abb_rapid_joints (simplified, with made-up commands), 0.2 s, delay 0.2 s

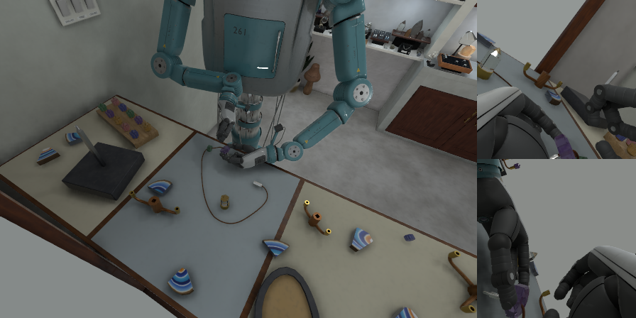R joints 26 20 -81 111 -51 -83 58, 413 -39 887, 64 -25 -73, 76 35 55, 7, tips 18 31 106, 18 63 108, 6 43 74. L joints 33 30 -69 74 -12 30 131, 416 -8 855, -28 -95 -16, -96 28 -1, 17, tips 15 -25 124, 15 -70 125, 7 -44 65. Torso joints 354. Base. Camera 895 113 1415, -63 -10 -77, -23 97 6
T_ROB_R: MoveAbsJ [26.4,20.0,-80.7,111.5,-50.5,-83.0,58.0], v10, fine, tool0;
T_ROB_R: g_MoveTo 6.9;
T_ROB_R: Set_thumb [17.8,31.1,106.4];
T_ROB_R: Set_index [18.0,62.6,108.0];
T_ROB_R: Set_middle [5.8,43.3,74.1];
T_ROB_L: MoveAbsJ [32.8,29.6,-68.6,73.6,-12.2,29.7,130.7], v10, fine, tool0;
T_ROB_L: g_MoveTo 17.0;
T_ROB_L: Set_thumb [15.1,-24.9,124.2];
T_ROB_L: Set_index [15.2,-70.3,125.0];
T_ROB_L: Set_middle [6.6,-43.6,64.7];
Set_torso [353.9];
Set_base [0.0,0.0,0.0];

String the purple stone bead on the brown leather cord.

T_ROB_R: MoveAbsJ [23.6,22.6,-74.0,120.0,-40.7,-85.3,62.7], v200, fine, tool0;
T_ROB_R: g_MoveTo 7.4;
T_ROB_R: Set_thumb [17.8,30.8,106.7];
T_ROB_R: Set_index [18.0,62.5,107.9];
T_ROB_R: Set_middle [5.7,43.4,74.3];
T_ROB_L: MoveAbsJ [35.7,31.5,-72.6,78.4,-13.8,23.0,133.2], v100, fine, tool0;
T_ROB_L: g_MoveTo 2.5;
T_ROB_L: Set_thumb [15.5,-29.9,123.3];
T_ROB_L: Set_index [15.4,-64.8,124.1];
T_ROB_L: Set_middle [6.6,-43.6,64.6];
Set_base [0.1,0.0,0.0];
